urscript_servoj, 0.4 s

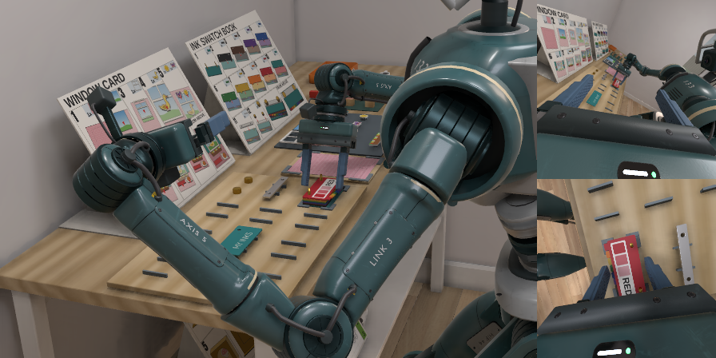R joints 32 54 -35 122 -99 89 -40, 368 -183 44, -1 41 -91, 100 2 0, 61. L joints 27 45 21 96 -48 100 -25, 390 317 311, 8 -99 -7, -94 -10 33, 110. Torso joints 330. Base. Camera -123 1216 652, 37 -85 -37, -92 -38 -5
servoj([0.5635, 0.9446, -0.6141, 2.1364, -1.7240, 1.5579, -0.6913]) # right
rq_move(114) # right
servoj([0.4711, 0.7910, 0.3713, 1.6723, -0.8379, 1.7520, -0.4389]) # left
rq_move(0) # left
set_torso([0.330])
set_base([0.000, 0.000, 0.0000])

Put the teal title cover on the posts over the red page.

servoj([0.5808, 0.9459, -0.6075, 2.1435, -1.7074, 1.5730, -0.6790]) # right
rq_move(113) # right
